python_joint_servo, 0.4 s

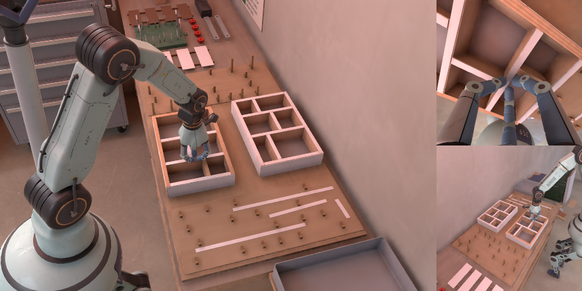R joints -31 20 118 -5 34 126, 351 220 84, 1 3 -100, -2 -100 -3, 11, tips 0 -14 147, 12 7 147, -11 7 146. Torso joints 274. Base. Camera 197 -683 1079, 17 67 -72, 97 -25 0
arm.servo_j([-0.533, 0.345, 2.068, -0.096, 0.588, 2.196])
arm.gripper.move(0.011)
arm.move_thumb(0.000, -0.014, 0.147)
arm.move_index(0.012, 0.007, 0.147)
arm.move_middle(-0.011, 0.007, 0.146)
torso.move(0.274)
base.move(0.000, 0.000, 0.000)

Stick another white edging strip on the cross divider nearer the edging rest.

arm.servo_j([-0.531, 0.339, 2.070, -0.095, 0.591, 2.194])
arm.gripper.move(0.015)
arm.move_thumb(0.000, -0.015, 0.147)
arm.move_index(0.013, 0.007, 0.147)
arm.move_middle(-0.013, 0.007, 0.147)
